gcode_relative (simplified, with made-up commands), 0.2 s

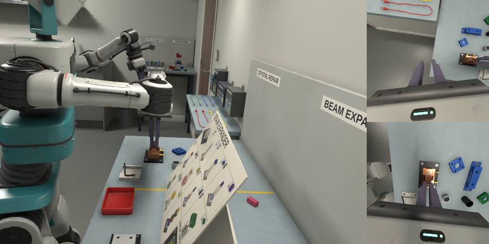R 423 59 67, 0 0 -100, 95 -30 0, 8. L 437 330 213, 31 2 -95, 5 -100 0, 28. Base. Camera 208 -932 497, 30 90 -31, 95 -30 6

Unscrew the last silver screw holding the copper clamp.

T1 G91 G1 X0.7 Y0.7 Z0.1 A0.1 B-0.1 C25.6 S0.2
